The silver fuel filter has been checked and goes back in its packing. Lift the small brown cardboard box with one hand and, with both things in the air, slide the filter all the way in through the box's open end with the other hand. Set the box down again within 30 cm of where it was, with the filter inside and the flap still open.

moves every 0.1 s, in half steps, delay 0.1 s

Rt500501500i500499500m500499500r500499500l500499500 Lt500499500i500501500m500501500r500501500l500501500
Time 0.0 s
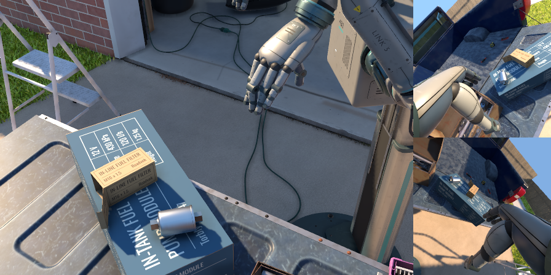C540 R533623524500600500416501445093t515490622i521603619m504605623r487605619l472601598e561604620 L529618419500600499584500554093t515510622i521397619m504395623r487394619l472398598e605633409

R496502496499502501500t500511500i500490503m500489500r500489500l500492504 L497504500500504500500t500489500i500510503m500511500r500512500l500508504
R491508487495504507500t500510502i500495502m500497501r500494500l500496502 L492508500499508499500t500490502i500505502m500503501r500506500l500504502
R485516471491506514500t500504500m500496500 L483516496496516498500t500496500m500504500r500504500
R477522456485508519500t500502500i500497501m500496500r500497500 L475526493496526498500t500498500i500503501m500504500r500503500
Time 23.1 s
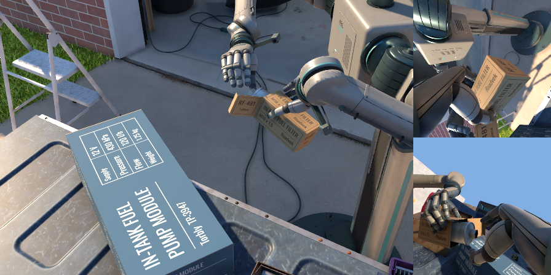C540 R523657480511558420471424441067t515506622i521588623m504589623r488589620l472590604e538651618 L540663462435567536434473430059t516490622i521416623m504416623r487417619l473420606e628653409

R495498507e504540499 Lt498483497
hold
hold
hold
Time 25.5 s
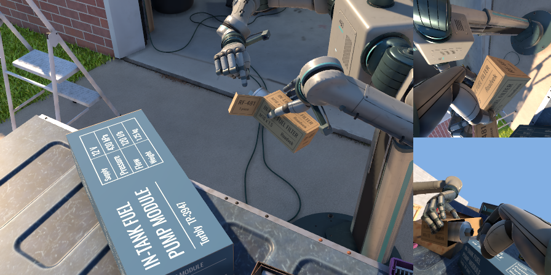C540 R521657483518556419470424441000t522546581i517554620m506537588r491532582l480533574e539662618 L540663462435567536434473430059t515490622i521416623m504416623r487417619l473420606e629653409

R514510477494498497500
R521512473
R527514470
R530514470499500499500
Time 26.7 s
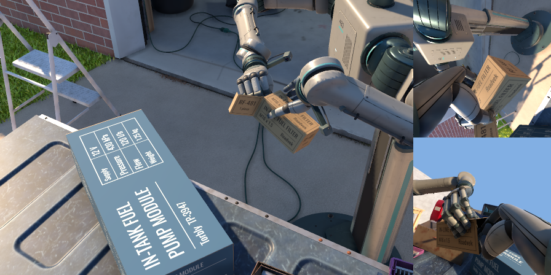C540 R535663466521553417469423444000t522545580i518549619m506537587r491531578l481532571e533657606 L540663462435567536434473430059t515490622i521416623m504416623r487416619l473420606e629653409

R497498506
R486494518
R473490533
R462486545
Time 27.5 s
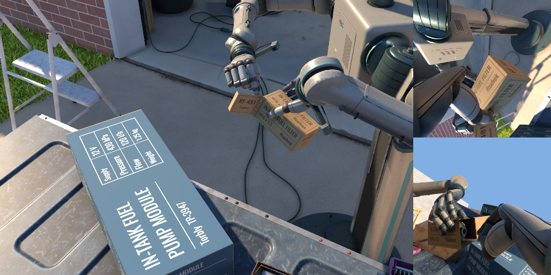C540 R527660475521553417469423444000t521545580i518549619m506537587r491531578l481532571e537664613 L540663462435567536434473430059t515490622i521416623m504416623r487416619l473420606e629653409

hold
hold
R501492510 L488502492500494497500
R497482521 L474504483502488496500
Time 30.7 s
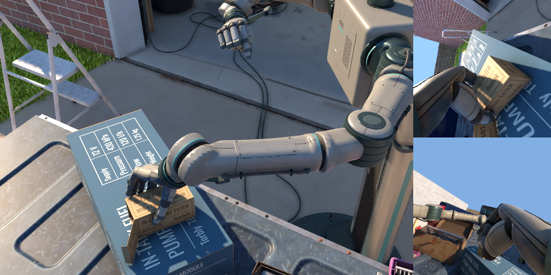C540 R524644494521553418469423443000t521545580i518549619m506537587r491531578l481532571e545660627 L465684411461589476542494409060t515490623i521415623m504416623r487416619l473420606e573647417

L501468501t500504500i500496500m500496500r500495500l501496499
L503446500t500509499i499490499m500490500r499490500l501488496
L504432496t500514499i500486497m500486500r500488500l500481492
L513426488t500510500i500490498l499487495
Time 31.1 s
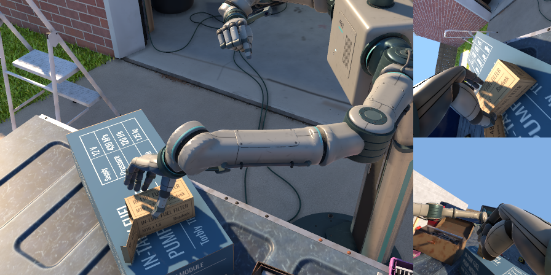C540 R524644494521553418469423443000t521545580i518549619m506537587r491531578l481532571e545660627 L465675411461589476542494410075t515498622i521408622m504408623r487409620l474412604e573644417

L524428481t500505500r500494500l499495498
L524442479r500496500
L518456484
L509476492
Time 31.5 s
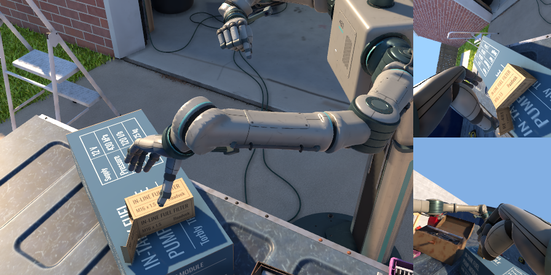C540 R524644494521553418470423443000t521545580i518549619m506537587r491531578l481532571e545660627 L470661407461589476542494410090t515505622i521401620m504400623r487400619l472403601e574639417

hold
hold
hold
hold
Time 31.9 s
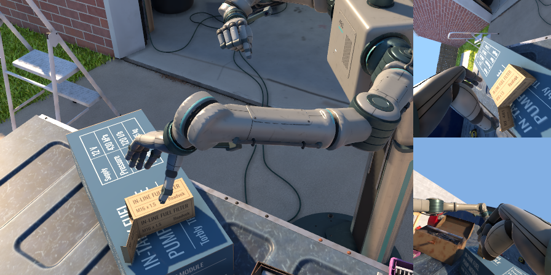C540 R523645494521553418469423443000t521545580i518549619m506537587r491531578l481532571e545660627 L470659406461589476542494410090t515505622i521401620m504400623r487400619l472403601e574637418

hold
hold
hold
hold
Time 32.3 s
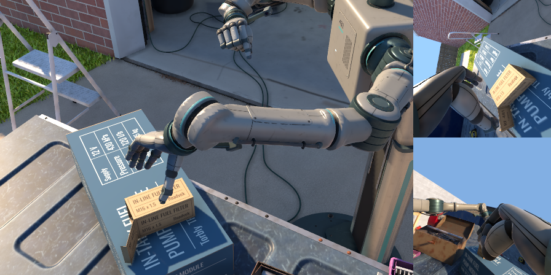C540 R524644494521553418469423443000t521545580i518549619m506537587r491531578l481532571e545660627 L470659406461589476542494410090t515505622i521401620m504400623r487400619l472403601e574637418

hold
hold
hold
hold
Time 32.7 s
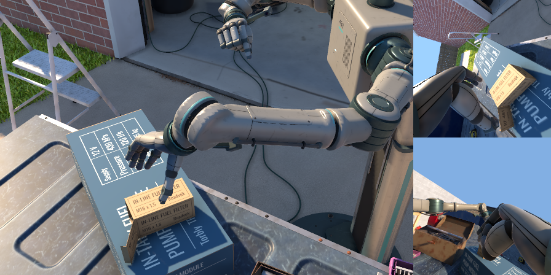C540 R524644494521553418469423443000t521545580i518549619m506537587r491531578l481532571e545660627 L470659406461589476542494410090t515505622i521401620m504400623r487400619l472403601e574637418

done
